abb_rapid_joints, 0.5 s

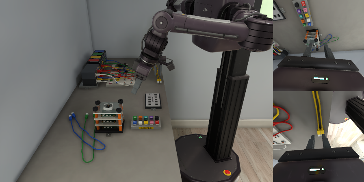R joints 79 92 -120 129 -39 -6 39, 284 -250 51, 10 40 -91, -97 25 0, 25. L joints 92 65 -86 100 -74 -1 97, 555 293 249, 34 -17 -93, 47 88 1, 40. Torso joints 773. Base. Camera 712 1038 640, -18 -86 -47, -97 22 -3
T_ROB_R: MoveAbsJ [78.9,91.9,-120.2,129.0,-38.9,-5.9,39.4], vmax, fine, tool0;
T_ROB_R: g_MoveTo 25.0;
T_ROB_L: MoveAbsJ [92.4,65.3,-85.7,100.1,-74.1,-0.9,96.8], vmax, fine, tool0;
T_ROB_L: g_MoveTo 40.2;
Set_torso [773.4];
Set_base [0.0,0.0,0.0];

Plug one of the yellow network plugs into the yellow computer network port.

T_ROB_R: MoveAbsJ [78.1,83.2,-122.9,124.2,-33.6,-7.9,43.0], vmax, fine, tool0;
T_ROB_L: MoveAbsJ [92.1,65.5,-85.9,100.3,-73.6,-1.2,96.7], vmax, fine, tool0;
Set_torso [776.8];
